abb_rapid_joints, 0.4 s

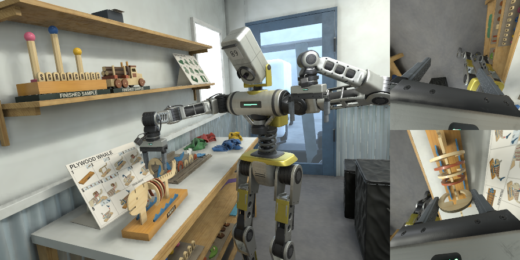R joints 83 29 -77 65 -100 96 11, 563 -205 213, -1 -1 -100, 41 -91 1, 75. L joints 163 85 -124 130 -58 115 -129, 249 328 390, 0 0 -100, 0 -100 0, 110. Torso joints 474. Base. Camera 1206 692 553, -70 -69 -18, -69 72 -9
T_ROB_R: MoveAbsJ [82.6,29.2,-77.1,65.2,-100.1,96.3,10.7], vmax, fine, tool0;
T_ROB_R: g_MoveTo 74.6;
T_ROB_L: MoveAbsJ [163.2,84.5,-123.8,130.2,-58.2,115.0,-129.1], vmax, fine, tool0;
T_ROB_L: g_MoveTo 110.0;
Set_torso [473.9];
Set_base [0.0,0.0,0.0];

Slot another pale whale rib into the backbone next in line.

T_ROB_R: MoveAbsJ [78.5,29.6,-77.9,65.1,-101.2,91.7,9.7], vmax, fine, tool0;
T_ROB_R: g_MoveTo 64.6;
